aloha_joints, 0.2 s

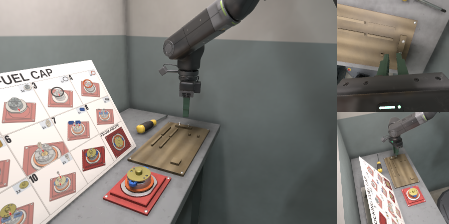R joints 11 53 67 0 60 -37, 636 -179 73, 0 0 -100, 44 -90 0, 16. Torso joints 469. Base. Camera 295 455 344, 51 -78 -35, -83 -56 2
[0.194, 0.920, 1.176, 0.003, 1.044, -0.649, 0.14, 0.469, 0.000, 0.000, 0.000]

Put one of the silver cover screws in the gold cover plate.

[0.223, 0.960, 1.146, 0.000, 1.032, -0.680, 0.14, 0.469, 0.000, 0.000, 0.000]
